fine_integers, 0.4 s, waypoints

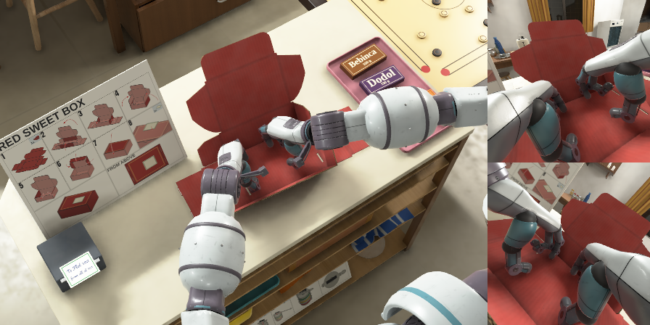R 722 32 24, 2 2 -100, 98 18 2, 35, tips 23 20 139, 23 96 141, 8 54 93. L 730 124 9, -9 -43 -90, -97 24 -2, 34, tips 24 -21 138, 23 -96 141, 9 -54 93. Base. Camera -32 662 1627, 42 -29 -86, -55 -84 1
72202,3241,2376,-20131,-24077,-466,3459,2307,2003,13924,2325,9596,14100,803,5407,9273,72951,12398,863,16955,-21824,4151,3365,2373,-2098,13775,2320,-9569,14058,855,-5438,9305,0,0,0

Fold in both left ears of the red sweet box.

72228,2463,2181,-16500,-27133,32,3457,2288,1939,13973,2325,9571,14095,801,5410,9268,72835,12353,-898,16921,-21744,3960,3180,1950,-2330,13937,2121,-9760,14257,856,-5440,9317,3,5,2
